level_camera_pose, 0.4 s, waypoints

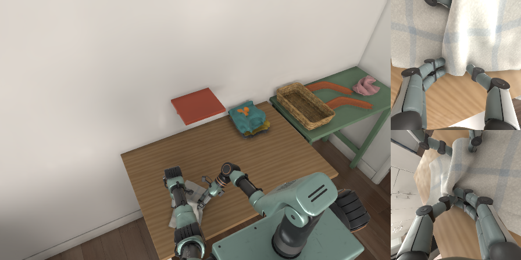R -15 1270 672, -63 68 -38, 15 58 80, 0, tips 0 -8 146, 12 4 147, -12 4 146. L -121 1275 699, 3 100 2, -34 3 -94, 39, tips 0 29 146, 12 -28 147, -12 -28 147. Base. Camera 1297, -2 74 68, 100 3 0
R496817418437568462515558580000t500500500i500500500m500500500 L470819425503600502466503406039t500500500i500500500m500500500 B500500500

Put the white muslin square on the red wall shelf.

R496817418437568463515558580000t500515493i500489495m500491496 Li500499500
